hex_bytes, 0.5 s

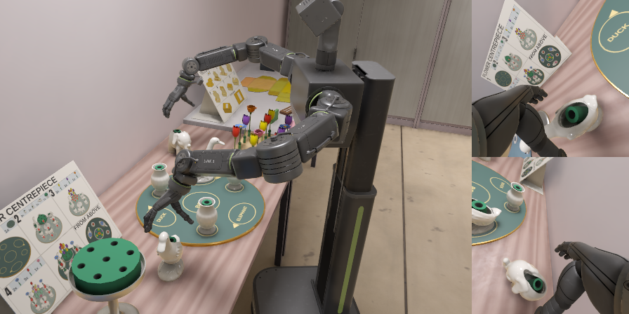R -218 697 1687, 16 98 12, -81 20 -55, 81, tips 13 -25 95, 18 103 95, 3 104 96, -11 104 93, -24 100 76. L -168 751 958, 18 93 -32, 98 -20 -2, 81, tips 13 25 95, 18 -99 98, 3 -100 99, -11 -100 96, -23 -91 84. Base. Camera 864, 1 48 88, 100 -3 0

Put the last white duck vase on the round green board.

7FC8008038008008000008008008008008008008008008008008008008008008008BB78BA468008008000008007A08397FF86A83F80186483780185E83480182B818800800800
